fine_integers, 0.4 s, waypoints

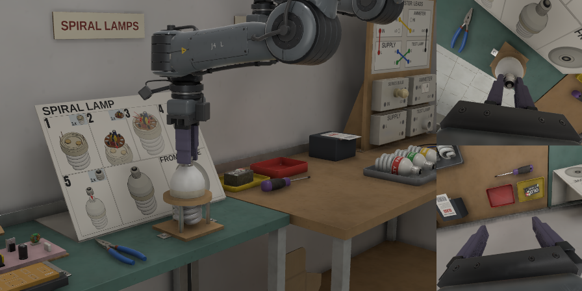R 604 -218 339, 0 0 -100, 0 100 0, 94. L 400 247 160, 0 0 -100, 43 -90 0, 26. Base. Camera -459 988 415, 70 -68 -20, -70 -72 0
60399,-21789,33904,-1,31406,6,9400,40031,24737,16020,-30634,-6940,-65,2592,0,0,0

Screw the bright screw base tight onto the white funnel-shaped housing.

60324,-21825,33860,0,31416,0,9400,39760,24766,15462,-31219,-3355,88,1543,0,4,-1
